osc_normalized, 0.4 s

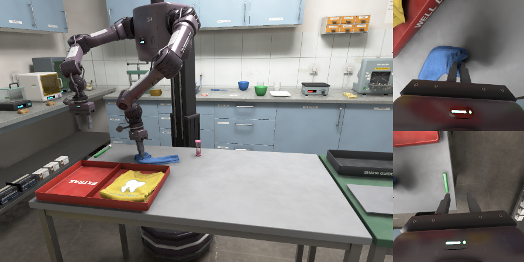R 469 -132 152, 0 0 -100, 51 -86 0, 40. L 331 127 27, 3 20 -98, -16 -97 -20, 8. Base. Camera 975 1063 509, -71 -63 -32, -66 75 -2

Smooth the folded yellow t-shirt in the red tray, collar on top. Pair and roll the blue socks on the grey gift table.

[-0.001, 0.004, 0.001, 0.000, 0.000, 0.000, 0.27, -0.001, 0.037, 0.079, -0.292, 0.030, 0.093, 0.95, 0.000, 0.000, 0.000]
